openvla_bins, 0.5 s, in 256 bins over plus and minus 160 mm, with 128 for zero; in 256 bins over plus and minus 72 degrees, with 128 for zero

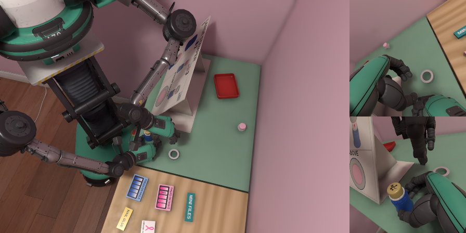R -108 87 988, 1 -44 90, 100 3 0, 31, tips 15 23 124, 24 69 125, 6 69 125, -10 43 56, -22 41 51. L -39 89 896, -2 45 89, -100 -2 -1, 34, tips 15 -23 124, 23 -73 125, 6 -72 125, -10 -40 65, -21 -39 59. Base. Camera 939, 2 -46 -89

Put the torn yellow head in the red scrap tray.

128 128 128 128 128 128 42 128 128 128 128 128 128 128 128 128 128 128 128 128 128 128 78 95 140 129 129 131 106 128 128 128 128 128 128 128 128 128 128 128 128 128 128 128 128 128 128
